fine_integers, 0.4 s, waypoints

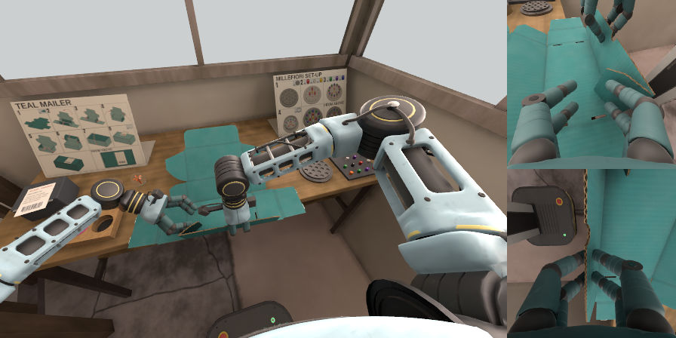R 366 -37 866, 0 0 -100, 100 -2 0, 0, tips 19 -7 130, 19 7 130, -19 5 130, -19 -7 131. L 432 109 854, -23 -80 -56, -96 27 1, 38, tips 19 27 131, 19 -28 131, -19 -28 131, -19 28 131. Base. Camera 131 -21 1351, 66 -18 -73, -26 -97 0
36596,-3691,86597,22384,21980,0,0,1860,-663,12956,1857,684,13021,-1857,538,12983,-1857,-747,13108,43236,10903,85429,13662,-17995,7170,3842,1896,2693,13092,1857,-2769,13077,-1857,-2780,13076,-1857,2800,13133,0,0,0

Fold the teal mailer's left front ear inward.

36613,-3639,86579,22386,22029,-14,0,1853,1059,11999,1857,-1962,11320,-1857,-2135,11250,-1857,2345,11011,43707,18269,85341,14158,-16815,8665,3949,1877,2695,13099,1857,-2818,13051,-1857,-2860,13052,-1857,2794,13139,-12,10,0
